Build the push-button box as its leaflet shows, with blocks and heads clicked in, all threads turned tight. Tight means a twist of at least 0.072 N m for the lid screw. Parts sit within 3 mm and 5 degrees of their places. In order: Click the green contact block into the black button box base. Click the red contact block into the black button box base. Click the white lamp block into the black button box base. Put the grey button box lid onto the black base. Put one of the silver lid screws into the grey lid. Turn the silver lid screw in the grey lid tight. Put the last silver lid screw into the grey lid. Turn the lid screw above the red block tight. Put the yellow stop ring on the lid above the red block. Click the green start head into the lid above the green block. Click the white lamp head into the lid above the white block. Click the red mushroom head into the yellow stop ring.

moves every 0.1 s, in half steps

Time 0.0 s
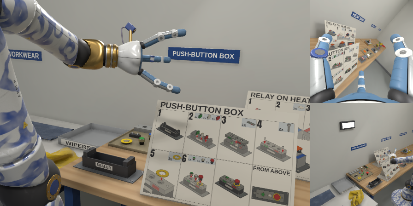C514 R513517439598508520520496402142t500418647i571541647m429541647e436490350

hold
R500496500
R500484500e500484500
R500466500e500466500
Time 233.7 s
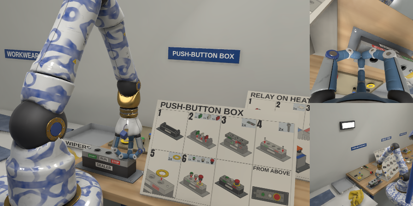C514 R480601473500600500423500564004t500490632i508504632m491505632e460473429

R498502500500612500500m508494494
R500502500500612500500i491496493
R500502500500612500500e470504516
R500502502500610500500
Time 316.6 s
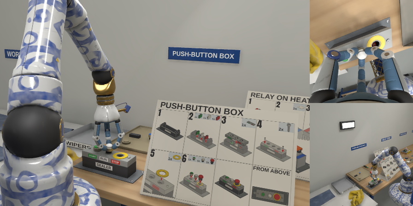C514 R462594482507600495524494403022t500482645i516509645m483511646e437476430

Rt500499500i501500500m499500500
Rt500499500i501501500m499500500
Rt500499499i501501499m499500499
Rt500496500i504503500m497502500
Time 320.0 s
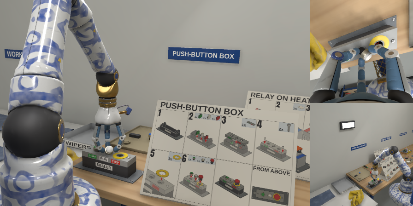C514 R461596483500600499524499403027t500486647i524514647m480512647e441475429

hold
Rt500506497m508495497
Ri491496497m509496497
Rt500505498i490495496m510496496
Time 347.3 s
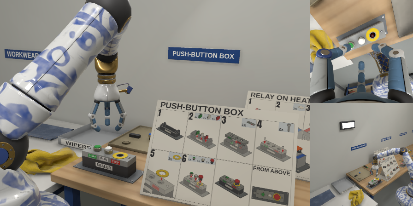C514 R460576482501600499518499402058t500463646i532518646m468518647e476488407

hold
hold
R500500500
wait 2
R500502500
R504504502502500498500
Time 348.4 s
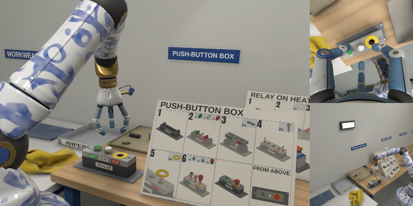C514 R465580485509599505519504402058t500463646i532518646m468518647e473487407

R539522517519498481500e474482496
R545520517523496480500e469478492
R549514516526494478500e465472489
R551508514528490478500e461470487
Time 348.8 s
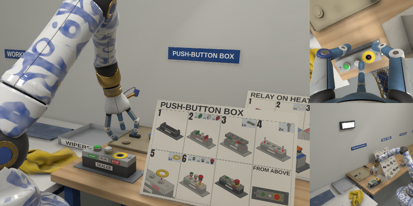C514 R475584489522595522523517404058t500463646i532518646m468518647e468483406

R549500512531486480500e457470485
R547492509531482482500e454468479
R538480503531472480500e450468476
R520470503526452476500e446468474
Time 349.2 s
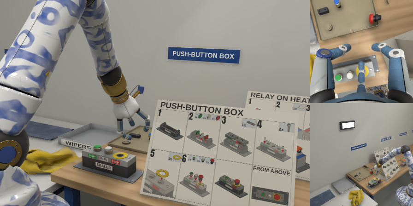C514 R484581491529584546542532415058t500463646i532518646m468518647e459476402

R490466505516426469500e446472478
R459472509503406458500e449478486
R435482511492394448500e455486493
R422492508484386441500e462492499
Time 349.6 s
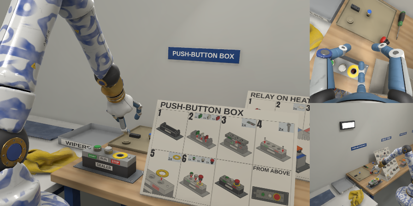C514 R474576493515577562593510465058t500463646i532518646m468518647e448472399

R420500504481382435500e464494503
R421506496479380431500
R427510487477378430500
R436514475475378428500
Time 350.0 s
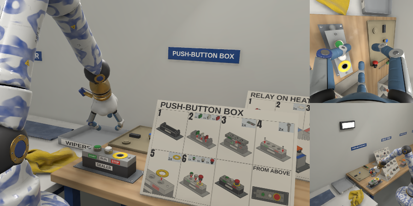C514 R458577491501583556578464551058t500463646i532518646m468518647e441471399

R447518466475378428500
R463516461473382430500
R481512459469384430500
R497506460467388428500e460498497
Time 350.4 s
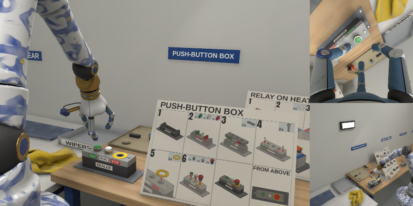C514 R452581483505592540490461591058t500463646i532518646m468518647e435470398

R511498461467392428500e460498495
R522488466467398430500e465498493
R532480476465404432500e469498492
R537470485465410432500e471500492
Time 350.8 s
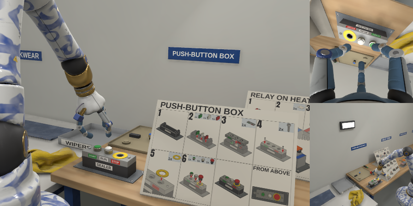C514 R457578476526592528420504560058t500463646i532518646m468518647e428469396

R540462495467416432500e473498490
R538454503467424434500e475498490
R537448509469432438500e477500492
R533446516472440442500e479500490
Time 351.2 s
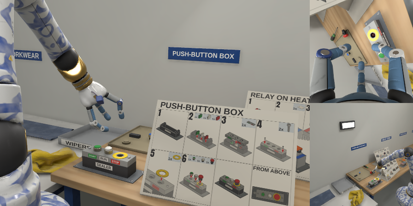C514 R466568477551581529414551505058t500463646i532518646m468518647e423469394

R527444518476446446500e481498491
R520444521478454449500e483498491
R514448521480460453500e485500493
R512452521485466459500e487500493
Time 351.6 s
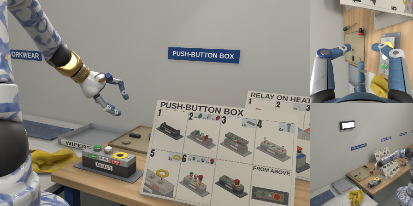C514 R470556481565566537441575470058t500463646i532518646m468518647e420469392

R507458520488472467500
R505466514490480473500
R501476512493486480500
R501484508497490486500
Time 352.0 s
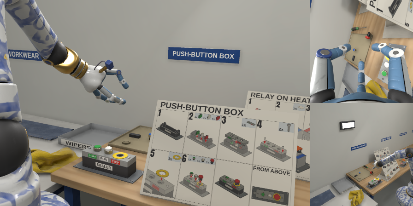C514 R471549484571557542460581457058t500463646i532518646m468518647e419468391

R500492504
R500498500500500498500
hold
hold
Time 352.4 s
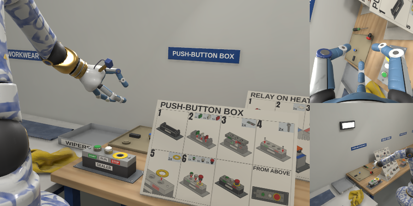C514 R471549484571556543462582457058t500463646i532518646m468518647e419468391

hold
B503500500
B509499500
B518499500
B527498500
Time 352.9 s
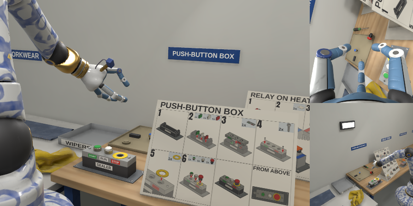C514 R472549487571555543462582457058t500463646i532518646m468518647e420468394

B534498500
R502500502 B538497501
B541497501
B542497501
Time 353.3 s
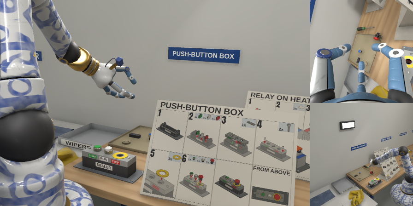C514 R478549502571556543462582457058t500463646i532518646m468518647e425468409

B541497500
B537497500
B531497500
B522498500
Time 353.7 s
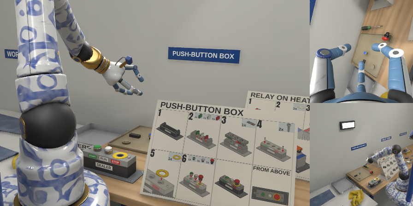C514 R483549517571556543462582457058t500463646i532518646m468518647e431468423

B514499500
hold
hold
hold
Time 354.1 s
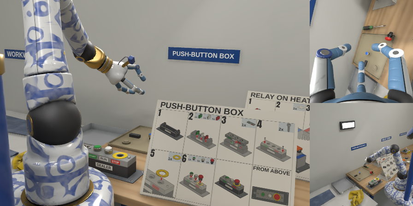C514 R484549520571556543462582457058t500463646i532518646m468518647e432468427

hold
hold
R506510502500510500500
R514520501500520500500
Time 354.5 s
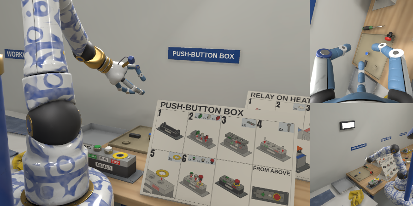C514 R485549520572556541461582458058t500463646i532518646m468518647e431469428

R520532505500528500500
R524538504500532500500
R526540504500536500500
R526540504500536500500
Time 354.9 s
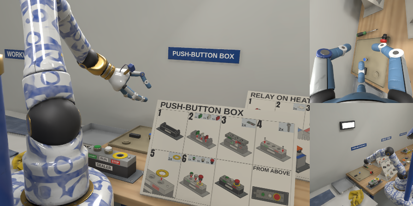C514 R490557521580555524453582468058t500463646i532518646m468518647e426476440

R528540504500536500500
R528540504500536500500
R528540504500536500500
R528540502500536502500
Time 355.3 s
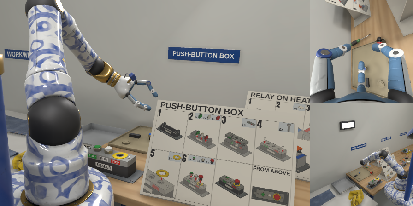C514 R496565521583555502446582481058t500463646i532518646m468518647e424486454

R528540502500536502500
R530540504500534500500
R528540504500534500500
R528540504500536500500
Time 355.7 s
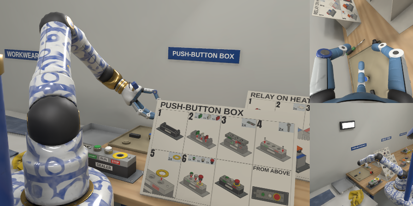C514 R501573521581555481443582496058t500463646i532518646m468518647e429498466

R530540504500536500500
R530544504500534500500
R528560500500530500500
R524576496500524500500
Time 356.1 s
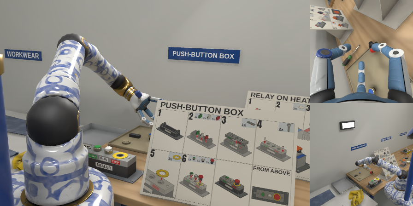C514 R507583521574555461444582510058t500463646i532518646m468518647e437514476

R518576497
R510560497
R504534496502500502500
hold
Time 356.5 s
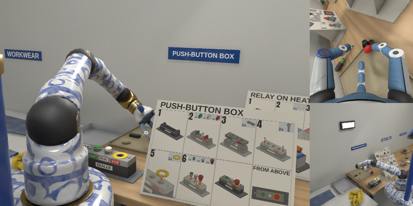C514 R510596520571555457444582513058t500463646i532518646m468518647e440523480

hold
hold
hold
hold
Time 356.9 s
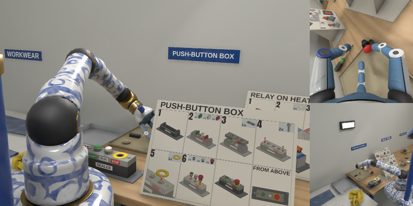C514 R510596520571556457444582513058t500463646i532518646m468518647e440523480

R512514495500502500500
R521530488500504500500
R527538486500506500500
R525534486
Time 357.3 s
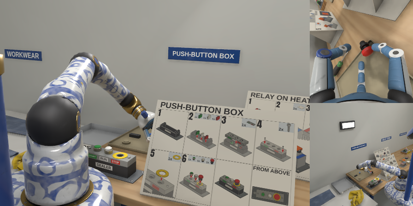C514 R514602518570556455444582515058t500463646i532518646m468518647e443526481

R515520491500502500500
hold
R500500500
hold
R500500500500502500500
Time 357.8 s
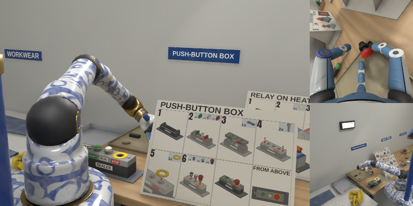C514 R515604517570556455444582515058t500463646i532518646m468518647e444528482

R502502500500504498500
R506506498500506498500
R508508495500506498500
R506508496500506498500
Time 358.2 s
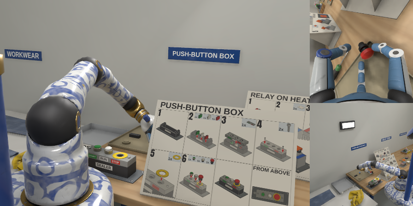C514 R516605517569555452446582517058t500463646i532518646m468518647e445530482

R506508496500506498500
R506508498500508500500
R506508498500508500500
R506508496498506498500
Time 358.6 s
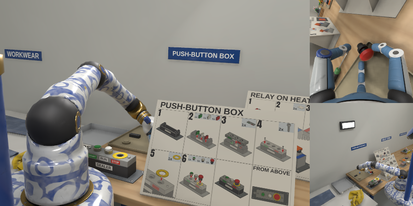C514 R517607516566554449448583520058t500463646i532518646m468518647e448534483

R504506498500504498500
hold
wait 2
Rt500504500i496498500m504497500
hold
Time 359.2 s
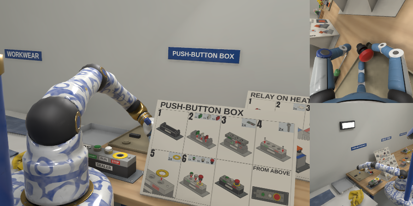C514 R517607516566554447449583521057t500464646i532518646m469518647e449535483

Rt500504500i496498500m504497500
Rt500504500i496498500m504498500
Rt500504500i496498500m504498500
Rt500504500i496498500m505498500
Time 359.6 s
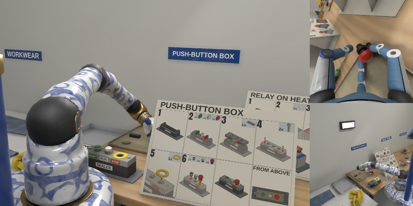C514 R517607516566554447449583521046t500470646i527516647m473515647e449535483

Rt500504501i501500500m500501500
Rt500504501i501500500m500501500
Rt500504500
Rt500506500
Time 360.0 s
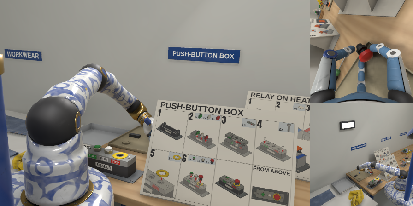C514 R517607516566554447449583521043t500474647i528516647m473516647e449535483

Rt500506500i499500500
Rt500505500
Rt500505500
Rt500505500
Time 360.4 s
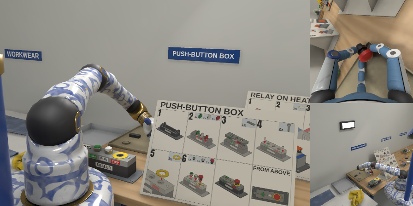C514 R517607516566554447449583521039t500481647i528516647m473516647e449535483

Rt500505500
Rt500505500
Rt500506500
Rt500506500
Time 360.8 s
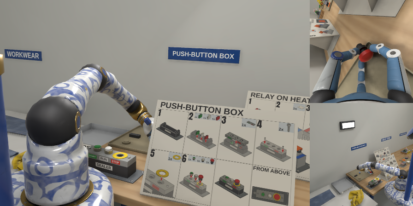C514 R517607516566554447449583521035t500487647i528516647m473516647e449535483

Rt500505497i491495497m509495497
hold
Rt500506496i490494497m510494497
Rt500506498i489495497m511495497
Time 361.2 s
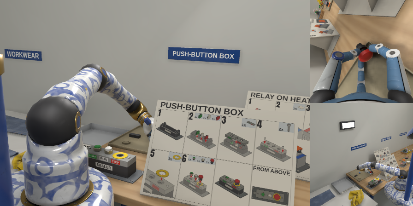C514 R517607516566554447449583521030t500490645i527514646m475513646e449535483

Rt500506497i488495496m512495496
Rt500507497i487495496m513495496
Rt500508496i486494495m514494495
R498490500i485493494m515493494
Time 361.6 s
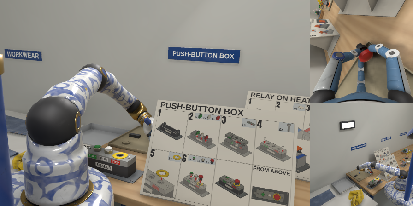C514 R517607516566554447449583521029t500490646i526514646m475513647e449535483

R496476500t500509496i484492494m516493494
R492458503t500510495i483492493m517492493
R486446507i482491493m518492493
R477432512t500511494i481491492m520491492
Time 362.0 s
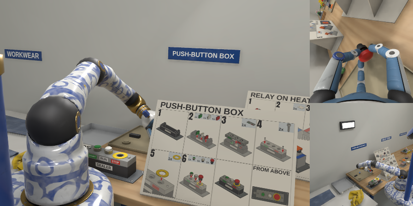C514 R515598517566554448448583521028t500491646i526513646m475513647e447530482

R467414514502502500500t500512494i480490492m521491491e477458490
R465414515510506501500t500513493i479490491m522490490
R469432510520514505500i478489490m523490489
R476456506529518506500
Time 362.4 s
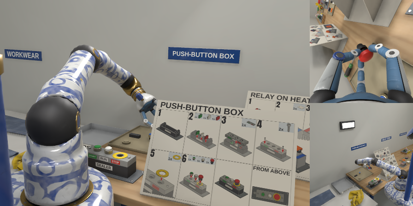C514 R508583520561561449448579533028t500491646i526513646m476513646e444520479

R482474505532520506500
R484484503532520506500
R488486503533520508500
R488486503533518508500
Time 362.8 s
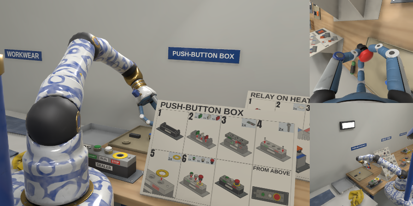C514 R505580521552574458451566557028t500491646i526513646m476513646e444510475

R486484503533518508500
R484484503533518508500i477490490
R486484503535520508500
R486486501534520506500
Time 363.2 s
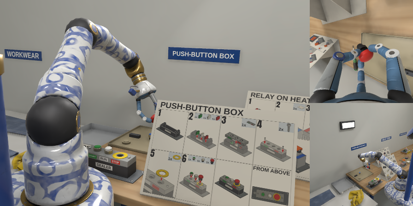C514 R502577522543586471458547577028t500491646i526513646m476513646e444500470

R486486501532520506500
R486486501533518508500
R488486501533518508500
R486486501532520506500
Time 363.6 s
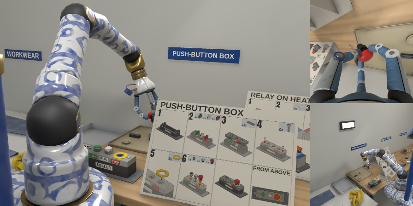C514 R498575522535593487468525591028t500491646i526513646m476513646e444491462

R484486501532520506500
R484486501533518508500
R486486501533518508500
R486486501533518508500
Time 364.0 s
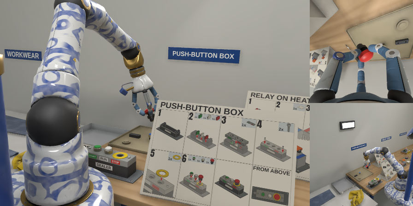C514 R495573523530595504481501598028t500491646i526513646m476513646e443483454

R486486501533518508500i476491490e489468461
R486486501532518506500e489472461
R484486501532520506500e491472459
R484488501533520508500
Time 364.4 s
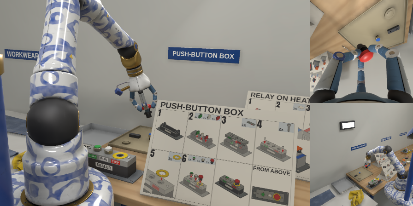C514 R492570524528593523495477597028t500491645i526514646m476513646e441477446

R484488501533518508500
R486488501532518506500m524491489
R484488501532518506500
R484488501533518508500
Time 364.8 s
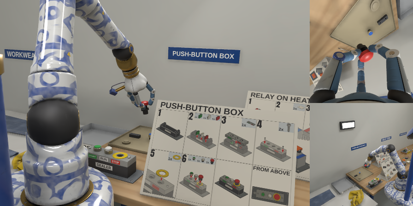C514 R489567525528587541509455589028t500491645i526514646m476513646e440472438

R486488501533520508500
R484488501534520506500
R482488501534518506500
R484490501529516506500
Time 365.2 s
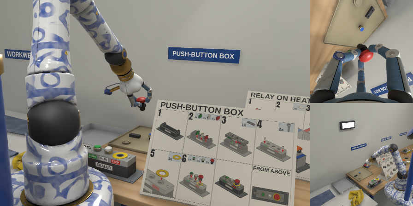C514 R486565525531576557524436573028t500491645i526514646m476513646e438469431

R490492501522514504500
R492496501516508503500
R496498500508504501500
Ri476490489m524492489
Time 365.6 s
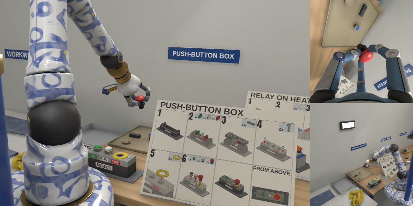C514 R484564526533572562529430566028t500491645i526514646m476513646e437468429

hold
hold
B497500500
B488501500
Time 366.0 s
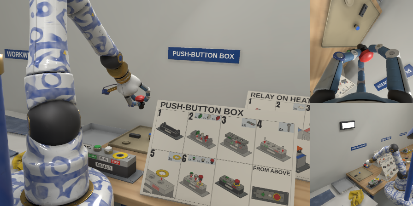C514 R484564525533572562529430566028t500492645i526514646m476513646e436469429

B475503500
R498496496 B462504500
B451505500
B442505500
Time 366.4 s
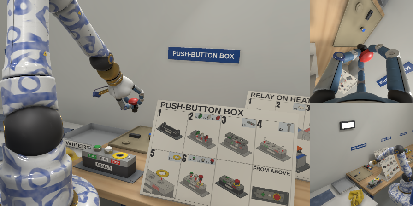C514 R478564509533572562529430566028t500492645i526514646m476513646e431469416

B437506500
Rt500511494m525492489 B435506500
B436506500
B440506500
